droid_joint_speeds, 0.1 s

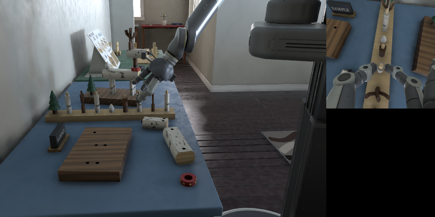R joints 69 73 49 130 27 -29 0, 559 -42 91, 57 27 -78, 43 -90 0, 15, tips 0 -20 176, 30 121 160, 0 18 179, -30 121 160. Torso joints 902. Camera 164 927 438, 28 -89 -36, -96 -30 0

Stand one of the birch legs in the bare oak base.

[0.00, 0.00, 0.00, 0.00, 0.00, 0.00, 0.00, 1.00, 0.000, 0.094, -0.044, 0.000, -0.031, 0.031, 0.000, -0.132, -0.078, 0.000, -0.035, 0.030, 0.000]
